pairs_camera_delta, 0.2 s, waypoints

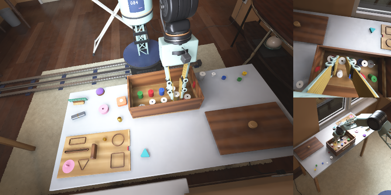R 133 -21 623, 13 74 67, -99 15 3, 28. Camera 1363, -10 -53 -84

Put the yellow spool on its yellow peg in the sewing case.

position x=+2 y=+11 z=+17 rotation rx=+0.1 ry=+0.1 rz=-0.4 grip=-7
